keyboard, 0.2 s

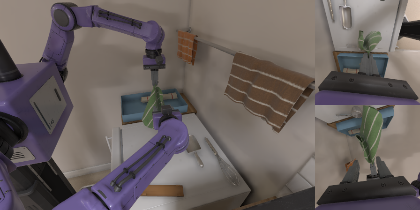R 12 350 477, -13 26 96, -99 0 -13, 50. L -20 301 629, 0 100 0, -100 0 -8, 3. Base. Camera 644, -1 57 82, 100 2 0

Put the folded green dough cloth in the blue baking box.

R> d6 f7 w10 q3 x3 L> x3
